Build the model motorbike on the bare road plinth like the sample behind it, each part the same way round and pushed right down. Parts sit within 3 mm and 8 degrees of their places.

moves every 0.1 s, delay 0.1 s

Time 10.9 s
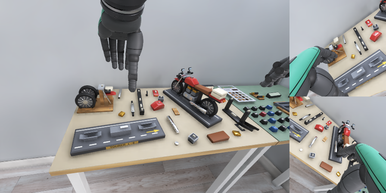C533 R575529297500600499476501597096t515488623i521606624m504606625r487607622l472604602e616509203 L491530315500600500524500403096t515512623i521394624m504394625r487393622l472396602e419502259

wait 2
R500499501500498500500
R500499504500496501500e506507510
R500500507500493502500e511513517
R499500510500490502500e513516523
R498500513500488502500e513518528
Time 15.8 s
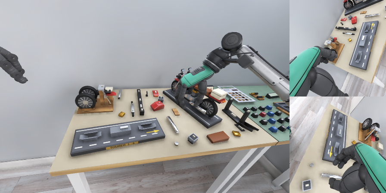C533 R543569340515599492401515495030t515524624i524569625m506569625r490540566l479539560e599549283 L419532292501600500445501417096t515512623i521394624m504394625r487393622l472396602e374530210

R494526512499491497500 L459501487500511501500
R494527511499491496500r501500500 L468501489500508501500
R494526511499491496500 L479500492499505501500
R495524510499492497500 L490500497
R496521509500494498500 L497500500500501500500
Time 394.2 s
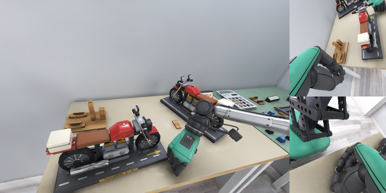C533 R537609305500600500434500425004t517532606i518560608m506543575r490540566l478539560e611542273 L405536288501600500434501425000t515458624i524450626m506451624r490458560l479460554e374526199

Rt500501499i500498499m500500499
Rt500503498i500496498m500500497r500500497l501501498
Ri501496498l501501497
Rt501504498i501495498m500500497r500500497
Rm500500497r500500497l501500497
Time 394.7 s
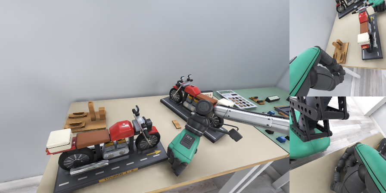C533 R537609305500600500434500425003t517533606i519559607m506543572r490540563l479539557e611542273 L405536288501600500434501425000t515458624i524450626m506451624r490458560l479460554e374526199

Rm500500497r500500497
Rt500503499m500500497r500500497l500500498
Rm500500497r500500497l500500498
R500502500
Rm500500497r500501497l500501498
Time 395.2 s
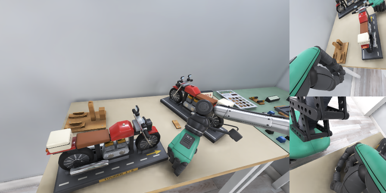C533 R537609305500600500434500425002t518534606i519559607m506543567r491540559l479539553e611542273 L405536288501600500434501425000t515458624i524450626m506451624r490458560l479460554e374526199

hold
hold
R501497500m500501498r499501499l500501499
R501492500
R500489500i501496499m500501499r499502499l500501499
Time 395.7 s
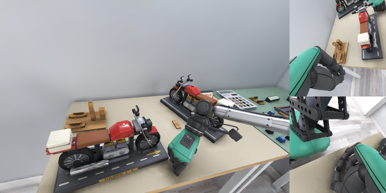C533 R537608305500600500434500425003t518534606i518559607m506544564r490541557l478541552e611542272 L405536288501600500434501425000t515458624i524450626m506451624r490458560l479460554e374526199

R500489499t500501499i500498499m500500501r500501501l500500501
R500488499m500500502r500500502
R500487500m500500503r500499503l501499502
R499491500m500500503l501499502
hold
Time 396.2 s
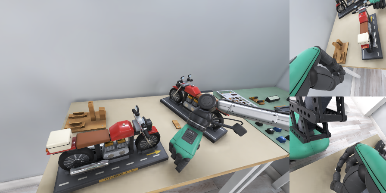C533 R537602305500600500434500425003t518534606i518559608m506544566r490542559l478541553e612541272 L405536288501600500434501425000t515458624i524450626m506451624r490458560l479460554e374526199

hold
hold
R500489501
R498477502
R494463503499502499500
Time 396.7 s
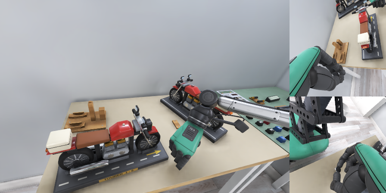C533 R536595305500600500433500425003t518534606i518559608m506544567r490542559l479540554e611540272 L405536288501600500434501425000t515458624i524450626m506451624r490458560l479460554e374526199

R489453503497505498500e494487507
R482447501494508497500e488483513
R475444498492510495500
R469445494490511494500
R466446491488512493500
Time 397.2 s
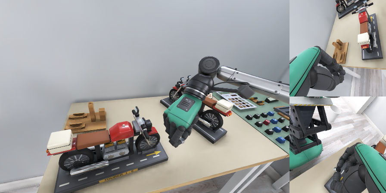C533 R524567304508599486422497438003t518534606i518559608m506544567r490542559l479540554e605533279 L405536289501600500434500425000t515458624i524450626m506451624r490458560l479460554e374526199

R465448487487512493500t499501499i501496498e475480519
R466449483486511492500t499502499i501495498m500500499e474479517
R466450480485511492500m500500498r500501499l500501499e473479515
R467451477485510491500t500503499i501495498m500500497r500501498l500501498e474479512
R469452475484509490500e473481511
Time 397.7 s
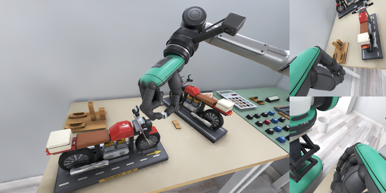C533 R508541294517591462411497454003t517534606i519559607m506544565r490542558l478541553e590521288 L405536288501600500434501425000t515458624i524450626m506451624r490458560l479460554e374526199

R471453473483508489500m500501498r500501498l500501498e472488512
R474453472482507489500e470500513
R477455472482506488500e468508515
R482459475483505488500e468510514
R486465478485503489500e471510511
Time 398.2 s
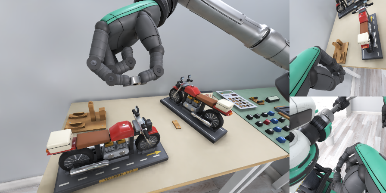C533 R495516278528569434406505465003t517533606i519559607m506545563r490543557l478542551e574520295 L405536288501600500434500425000t515458624i524450626m506451624r490458560l479460554e374526199

R490473483488502491500e477510508
R494480488492501493500e483507505
R497490493495500496500t500502499i500496498r500500499
R499497498498500499500
Rt500501499i500498499m500499502r500499501l501499501
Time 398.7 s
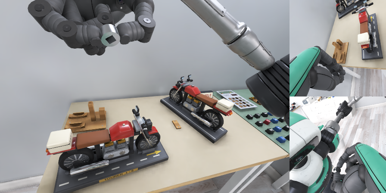C533 R492507273534557425407510466003t517533606i518559607m506545563r490543556l478542551e566523298 L405536288501600500434501425000t515458624i524450626m506451624r490458560l479460554e374526199

R501500500m500499503r500499503l501499502
Rm500499503l501499503
Rm500500502r500499502
R498503500502497502500
R494510500505492506500
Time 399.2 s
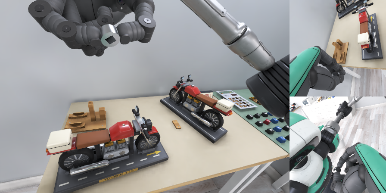C533 R492507273534558426407509464003t517533606i518559608m506544567r490541559l479541554e565523298 L405536288501600500434501425000t515458624i524450626m506451624r490458560l479460554e374526199

R490518500508485510500
R486526501512479514500
R484532503514474517500
R485536505514470519500e469510502
R487537509513467519500m500500501r500500501l500499501e471511500
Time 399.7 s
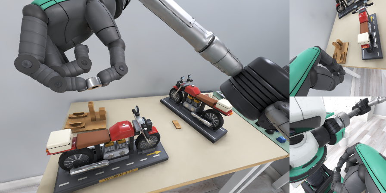C533 R485523276540581457429498430003t517533606i518559608m506544567r490541560l479541554e551528300 L405536288501600500434501425000t515458624i524450626m506451624r490458560l479460554e374526199

R489537512511466519500i501497499e475507499
R491535515510466518500e486494497
R495533518508465516500e493479496
R498530520507465515500i500496498r500500499l500501499e496467494
R500528524505465514500t500502499i500495498m500500499r500501498e497464491
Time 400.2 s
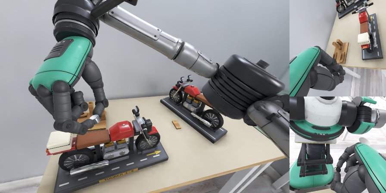C533 R480542286528596494487497401003t517533606i519559608m506544568r490541560l478540555e544522298 L405536288501600500434500425000t515458624i524450626m506451624r490458560l479460554e374526199

R503524526503465513500t501502499m500500498l500501498e496462488 Le500499499
R506522527502465511500t501503499m500500497r499501498l500501498e494464486
R508519528500465510500m500500497r499501498e491466484
R511515531498465508500m500501498r500501498l501501498e490470483
R513514530497467506500m500501498e490478486
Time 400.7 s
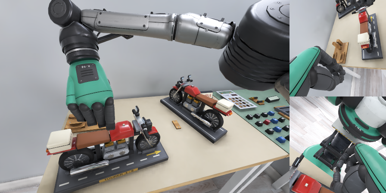C533 R483554302509600505549500413003t518533606i518559608m506544564r490543557l478542552e540504290 L405536288501600500434501425000t515458624i524450626m506451624r490458560l479460554e374526199

R513516527496471505500e492488491
R510519520496478503500e494500499
R506523512497488501500e498512507
R502519505498495500500e501514508
Rt500502499i501497498m500500501e501509505
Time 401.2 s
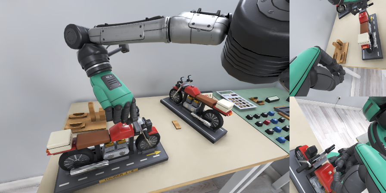C533 R487564311503600500574498433003t518533606i518559608m506545563r490543557l479542551e538505290 L405536288501600500434501425000t515458624i524450626m506451624r490458560l479460554e374526199

R500501499t500501500m500499502r500499501l500499501
R500499499501500500500m500499503r500499502l500499502
Rm500499503r500499503l500499503
R500501500t500501499i500498499m500500503
R500503500
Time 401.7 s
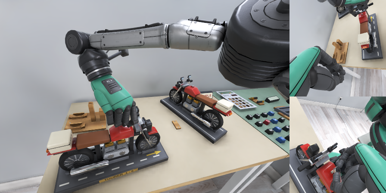C533 R487565311503600500575498434003t518533607i519559607m506544567r490542559l478541554e538506291 L405536289501600500434501425000t515458624i524450626m506451624r490458560l479460554e374526199

R500504499
R500504499
R501504499
R501504500
R500504500
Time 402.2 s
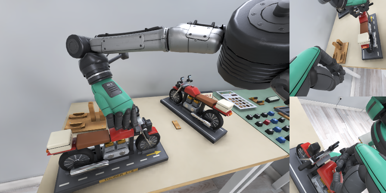C533 R487567311503600500575498434004t518533607i518559607m506544567r490542560l478541554e538507292 L405536289501600500434501425000t515458624i524450626m506451624r490458560l479460554e374526199

R500504500
R500503499
R500502500
R500502500
hold
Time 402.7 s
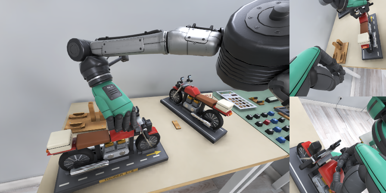C533 R487569311503600501575498434003t518533606i518559607m506544567r490542560l478541554e538508292 L405536289501600500434501425000t515458624i524450626m506451624r490458560l479460554e374526199

hold
R500500500t500502499i501497499
hold
R500500500501500500500t500501500i500499500
Rt500499500i499500500
Rt500498500i499501500
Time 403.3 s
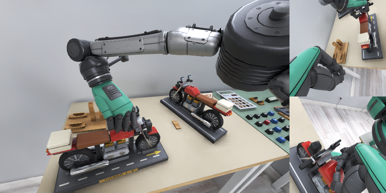C533 R487569311503600501575499434004t518532606i518560607m506544568r490542560l478541554e538507292 L405536289501600500434501425000t515458624i524450626m506451624r490458560l479460554e374526199

Rt500497500i500502500
Rt500497501i500503500
Rt500497500i500504500
Ri499504500m500500502r500499502l500499501
Rm500499504r500498503l500500502
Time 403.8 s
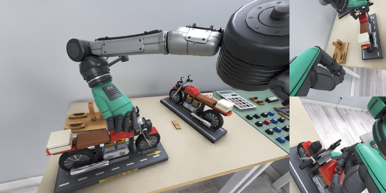C533 R487569311503600501575499434010t518528606i518564607m506544568r490541560l478541554e538507292 L405536289501600500434501425000t515458624i524450626m506451624r490458560l479460554e374526199

Rm500499505r500499505l500500502
R500498499m500500504l500500502
R500489499r500500502
R500479500r500500501l500500502e498489494
R500475500m500500501r500500501l501499503e496482489
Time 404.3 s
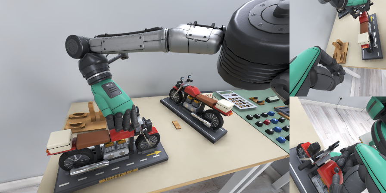C533 R487564311503600501575499433011t518528606i517565607m506544573r490540565l478540557e538505291 L405536289501600500434501425000t515458624i524450626m506451624r490458560l479460554e374526199

R500478499e493479486
R500486499l500499501e495486490
Re498495496
hold
R501500501
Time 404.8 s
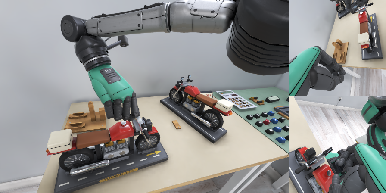C533 R487558310503600501575499433011t518528606i517565607m506543574r490540566l478539560e536499287 L405536288501600500434501425000t515458624i524450626m506451624r490458560l479460554e374526199

Rl501500500
hold
hold
R500500499
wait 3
Rt503502501i500503502m500500501
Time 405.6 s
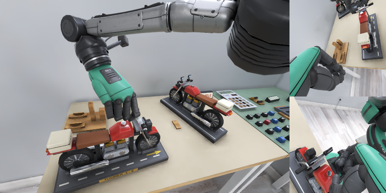C533 R487558310503600501575499433011t518528606i517566608m506543574r490540566l479539560e537499287 L405536288501600500434501425000t515458624i524450626m506451624r490458560l479460554e374526199

Rt525515502i498522509m499500514r500499505l500500501
Rt542532495i502550506m497529546r498509535l499500514
Rt543548482i504566491m497582544r494551554l493521540
Rt521555470i507549484m499601514r493595531l483564537
Rt498546471i508523486m501575485r495588500l479577511
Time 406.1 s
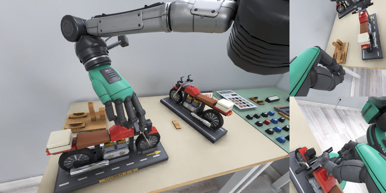C533 R487558310503600501575499433035t569576593i520633606m503617625r485589622l473561601e537499287 L405536288501600500434501425000t515458624i524450626m506451624r490458560l479460554e374526199

Rt488528480i506509492l487556489
Rt493510492i502501500m500506495
Rt497494505i495478517m499478513r500495503l501504498
Rt495479513i491446529m499431514r502456516l502483510
Rt483465514i493419520m501404480r505414496l511440508
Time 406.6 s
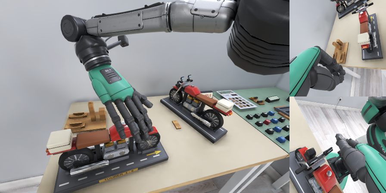C533 R487558310503600501575499433008t557595581i520617619m503618623r484623614l460613595e537499287 L405536288501600500434501425000t515458624i524450626m506451624r490458560l479460554e374526199

Rt471457503i497435507m503426454r506416459l516426479
Rt470462495i500464498m502468456r505452447l514446460
Rt481478494i500494499l509481463
Rt490489495i500497499m500499494
Rt495497497i500496499m500499497r500500497l501500494
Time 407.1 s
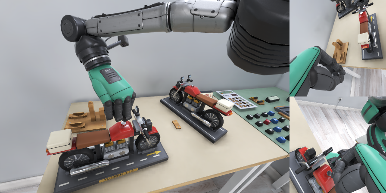C533 R487558310503600501575499433000t523546582i517550625m506544576r490540567l478538561e537499287 L405536288501600500434501425000t515458624i524450626m506451624r490458560l479460554e374526199

R499501500499500496500t497498498e484493490
R498503501498500490500i500499500m500500499e456485471
R497502501499501490500t499499499i500499500e453487468
R497499501
R500499500500500499500
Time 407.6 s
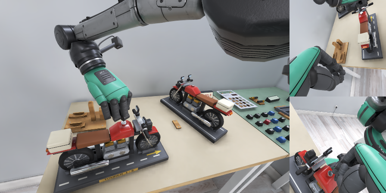C533 R487559311514599499573489433000t521544580i517548625m506543574r490540566l478538560e522495277 L405536288501600500434501425000t515458624i524450626m506451624r490458560l479460554e374526200

hold
hold
R500499500
hold
hold
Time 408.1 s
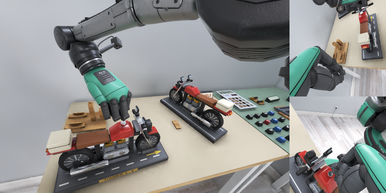C533 R487559311514599499573489433000t521544580i517548625m506544574r490540566l478538560e522495277 L405536288501600500434501425000t515458624i524450626m506451624r490458560l479460554e374526199

R499505502504500499500
R497509503507500499500
hold
R499501500
hold
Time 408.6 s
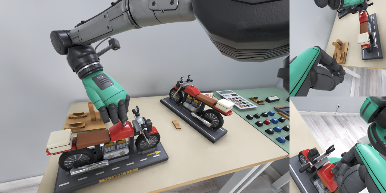C533 R486561312515599505573492432000t521544580i517548625m506544574r490540566l478538560e521495277 L405536288501600500434501425000t515458624i524450626m506451624r490458560l479460554e374526199

hold
R500502500500501500500
R501504500
R501506500
R500508499500500499500i500500501
R500510500
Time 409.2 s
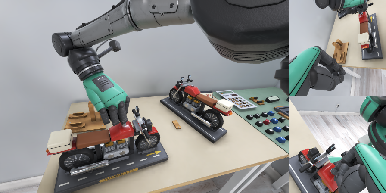C533 R486563312517598505572492431000t521544580i518544623m506544574r490540566l478538560e521496278 L405536289501600500434501425000t515458624i524450626m506451624r490458560l479460554e374526200

R500511500i499504501
R500512501i499503501
R500514501i499503501
Ri499504502
R499515502
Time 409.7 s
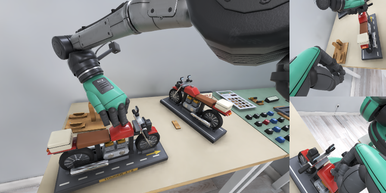C532 R487563312517598506572492431000t521543580i518542623m506544574r490540566l478538560e521496279 L404536289501600500434501425000t515458624i524450626m506451624r490458560l479460554e373526200

Ri499506502
R498516503i498509503
hold
Ri498511504
Ri498512504
Ri498513505
hold
R498511502i498513505
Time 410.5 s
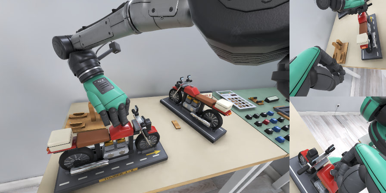C532 R487563312516598506572492431000t521544580i518542622m506544574r490540566l478538560e521496279 L404536289501600500434501425000t515458624i524450626m506451624r490458560l479460554e373526200

R498504501500500500500i497514505e504503505
R499497502e507503507
R500489501i498513503
R501480499i499507501e496491491
R500475498i500497499e485484477
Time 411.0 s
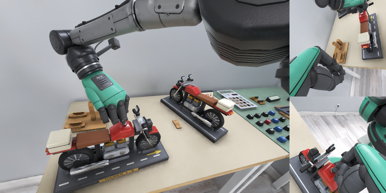C533 R487559312516598506572492431000t521544580i516554626m506544574r490540566l478538560e523495277 L405535288501600500434500425000t515458624i524450626m506451624r490458560l479460554e374526199

R500482498i501494499e487488481
hold
R501501501500500500500
hold
Ri500499500
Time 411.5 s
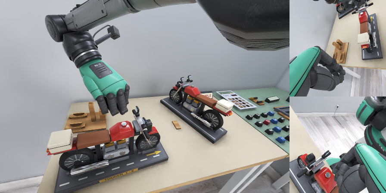C533 R486554312516598506572493431000t521544580i517548625m506544574r490540566l478538560e520492273 L405536288501600500434501425000t515458624i524450626m506451624r490458560l479460554e374526199

R503499499500503500500
R510497500500508500500
R518495501500515501500e522496510
R524494502500522502500e536497517
R527493502499527502500e545500521
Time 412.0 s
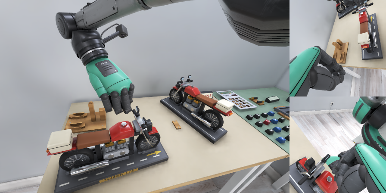C533 R492552312516599504560494420000t521544580i517547624m506544574r490540566l478538560e529490277 L405536288501600500434501425000t515458624i524450626m506451624r490458560l479460554e374526199

R528491502499530502500e551503521
R528492501500531502500e554506519
R527493501500532502500e555508514
R525493502500532502500e554509508
R524493502500533501500e553510503
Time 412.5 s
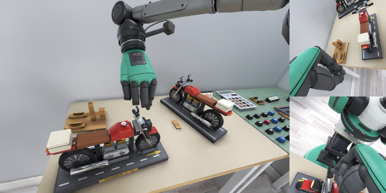C533 R506548312512599497508496400000t521544580i517547624m506544574r490540566l478538560e557493285 L405536288501600500434501425000t515458624i524450626m506451624r490458560l479460554e374526199

R524493501501533501500e554512499
R524493500501533502500e556516496
R524493500501533502500e555519492
R524493501501533501500e552522489
R524493501501533501500e549525486
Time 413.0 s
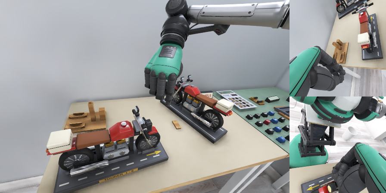C533 R519545312506600493449497414000t521544580i517547624m506544574r490540566l478538560e587502281 L405536288501600500434501425000t515458624i524450626m506451624r490458560l479460554e374526199

R523493500501533501500e547529483
R523493500502532501500e543529480
R524493501502532500500e538529478
R525493500502533500500
R525493500502533500500
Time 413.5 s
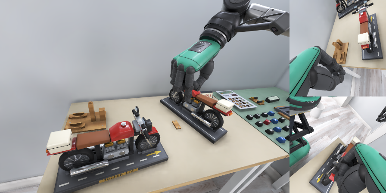C533 R533541313501600496406499465000t521544580i517547624m506544574r490540566l478538560e609517270 L405536288501600500434501425000t515458624i524450626m506451624r490458560l479460554e374526199

R525491500502532500500
R526492500502531499500
R527492500501529499500
R526492501501526499500
R522493501501521499500
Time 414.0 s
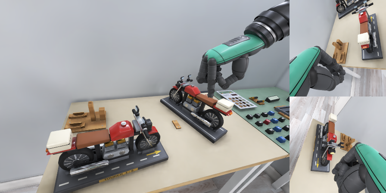C533 R547537313500600499402500520000t521544580i517547624m506544574r490540566l478538560e619527257 L405536288501600500434501425000t515458624i524450626m506451624r490458560l479460554e374526199

R517495500501516499500
R512496500500510499500
hold
hold
hold
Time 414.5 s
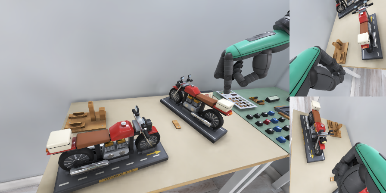C533 R552535313501600500407501536000t521544580i517547624m506544574r490540566l478538560e621530254 L405536288501600500434501425000t515458624i524450626m506451624r490458560l479460554e374526199

hold
hold
hold
R499500500
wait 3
Lt500499500i500499500m501498501r500501501l500500501
Lt500513502i501487502m501484503r500501503l500500502
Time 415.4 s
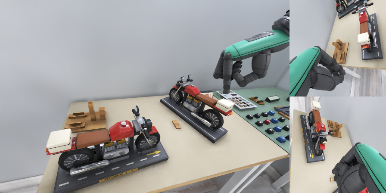C533 R552535313501600500407501536000t521544580i517547624m506544574r490540566l478538560e621530254 L405536288501600500434501425000t515458624i524450626m506451625r490458560l479460555e374526199

Lt500528501i501473501m501472501r500501505l500500503
Lt500531500i502469500m500471500r500501505l500500503
Li499478498m499479499r500500502
Li499489498r500500501
Lm500496499l500501501
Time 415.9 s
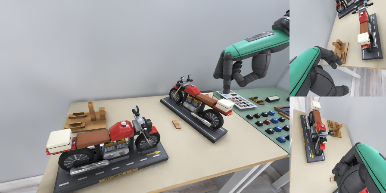C533 R552535313501600500407501535000t521544580i517547624m506544574r490540566l478538560e621530254 L405536288501600500434501425057t515490625i524417626m506417626r490460565l479460558e374526199

hold
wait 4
Rt500501502i500503501m500500501
Rt499498518i499518504m500501512r500499505l500500501
Rt497481538i500534504m499510532r499501525l501497514
Rt495458540i502549500m498538546r498527550l498511539
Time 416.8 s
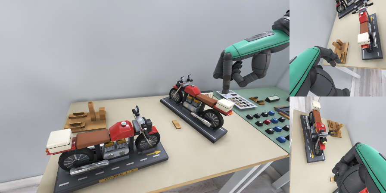C533 R552535313501600500407501536000t520544592i517557627m506543582r490539570l478538561e621530254 L405536288501600500434501425062t515492624i524415625m506415625r490460566l478461559e374526199

Rt496448523i504538497m498559536r498555549l494543546
Rt498463506i502527495m499551517r498563527l493563527
Rt499482499i502513497m500525502r500536505l496553503
Rt499493498m500509499r500517498l500523495
Rr500507499l501508496
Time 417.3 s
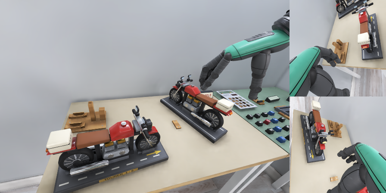C533 R552535313501600500407501535096t515489623i520604625m504604625r488602622l472600605e621530254 L405536288501600500434501425062t515492624i524415625m506415625r490460566l478461559e374526199

Rl500504498
Rt500499500l499504498
hold
hold
hold
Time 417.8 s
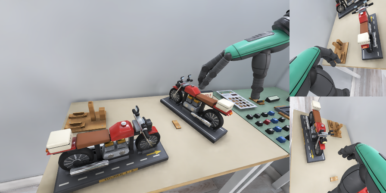C533 R552535313501600500407501535096t515487623i521605624m504606625r488607622l472604602e621530254 L405536288501600500434501425062t515492624i524415625m506415625r490460566l478461559e374526199

hold
hold
hold
hold
hold
